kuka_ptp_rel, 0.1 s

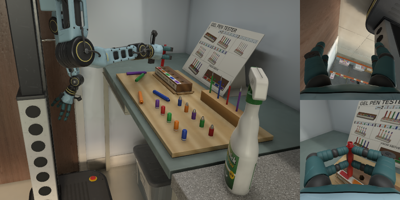R joints -8 24 -32 107 0 -6 105, 488 -37 1054, 82 56 -15, 57 -82 0, 4, tips 19 -10 108, 19 11 108, -19 10 108, -19 -11 108. L joints -12 21 -51 44 -147 48 -46, -20 283 643, -50 8 -86, 27 -93 -25, 112, tips 19 66 131, 19 -66 131, -19 -66 131, -19 66 131. Torso joints 899. Base. Camera 15 -1149 1323, 32 86 -40, 94 -32 5

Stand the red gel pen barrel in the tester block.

R: PTP_REL {A1 -0.03, A2 -1.29, A3 0.42, A4 -1.65, A5 -0.48, A6 1.90, A7 -0.61}
R: GRIP(0.0)
L: PTP_REL {A1 -0.01, A2 0.01, A3 -0.01, A4 0.04, A5 -0.03, A6 0.02, A7 0.06}
